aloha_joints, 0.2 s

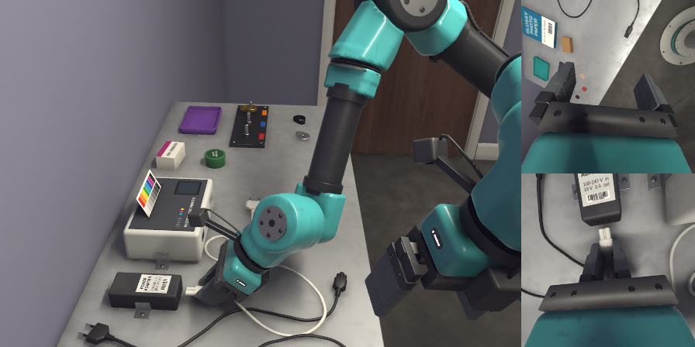R joints 8 42 113 -122 36 -48, 711 -325 24, 55 -33 -77, -52 -85 0, 18. L joints -28 30 92 -5 49 101, 623 16 278, 18 -35 -92, -93 25 -28, 94. Camera 933 255 638, -40 -74 -53, -88 47 1
[-0.484, 0.517, 1.610, -0.091, 0.850, 1.770, 1.00, 0.143, 0.729, 1.980, -2.137, 0.622, -0.836, 0.19]

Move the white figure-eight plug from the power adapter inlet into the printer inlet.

[-0.484, 0.517, 1.610, -0.091, 0.850, 1.770, 1.00, 0.132, 0.710, 2.019, -2.142, 0.635, -0.815, 0.00]
